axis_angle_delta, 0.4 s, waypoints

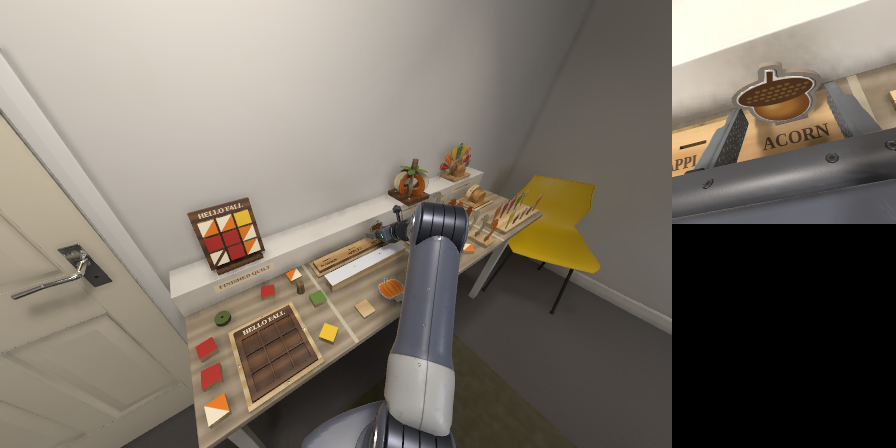R 713 -241 63, 78 24 -57, 30 -95 0, 78. Base. Camera 26 129 664, 78 -21 -59, -26 -96 0

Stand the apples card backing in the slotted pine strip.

position: -4.8 -1.6 2.5; rotation: -0.49 0.86 0.12 1.5
base: 0.0 0.0 0.0
